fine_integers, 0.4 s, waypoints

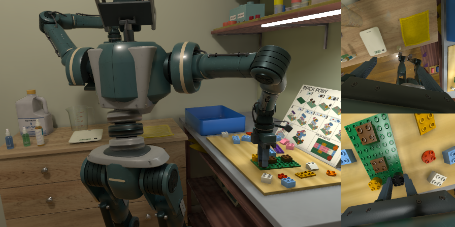R 125 -475 41, 1 0 -100, -92 -39 -1, 30. L 380 260 402, 0 0 -100, 0 -100 0, 110. Base. Camera -897 -471 465, 92 32 -23, 32 -95 -4
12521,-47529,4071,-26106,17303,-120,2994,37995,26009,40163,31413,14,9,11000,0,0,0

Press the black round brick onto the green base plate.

12510,-47526,2910,-26075,17282,-242,92,38016,25968,40182,31417,15,7,11000,-13,-5,-2
